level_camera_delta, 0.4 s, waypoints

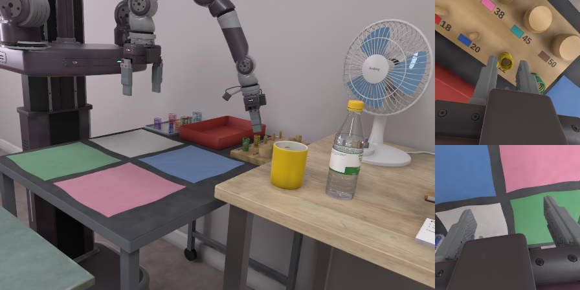R -200 176 1042, 0 100 0, -62 0 -78, 94. L 166 326 1287, 27 96 -5, -19 0 -98, 28. Base. Camera 421, 2 30 95, 100 -7 0

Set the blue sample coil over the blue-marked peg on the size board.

R500500500500500500500 L410491590501478502500 B500500500
